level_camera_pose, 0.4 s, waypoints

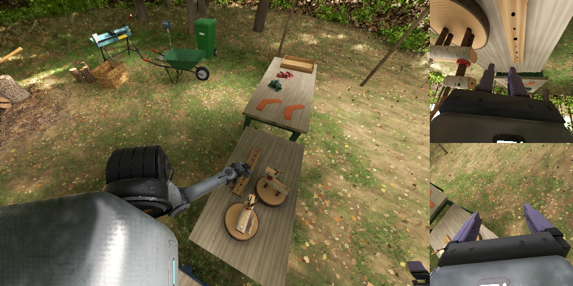R 580 537 -73, 71 64 29, 27 13 -95, 94. L 230 884 456, 50 76 40, -62 -1 79, 31. Base. Head 80 52. Camera 1857, 0 79 61, 100 0 0
R645634232571564529527513405094 L558721364550576540438499579031 B500500500 E500500

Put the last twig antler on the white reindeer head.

L532747355543585531442500582031
